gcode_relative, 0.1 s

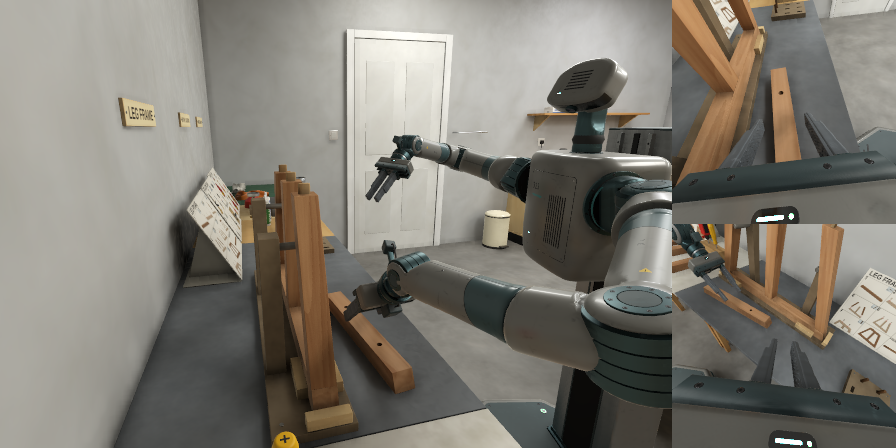R 537 -323 281, 56 53 -64, 72 -70 6, 26. L 600 104 79, 27 -69 -67, -93 -37 0, 75. Base. Camera 664 898 514, 0 -97 -26, -100 0 -1

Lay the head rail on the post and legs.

T2 G91 G1 X1.0 Y-2.8 Z-11.5 A0.0 B0.0 C0.0 S59.4
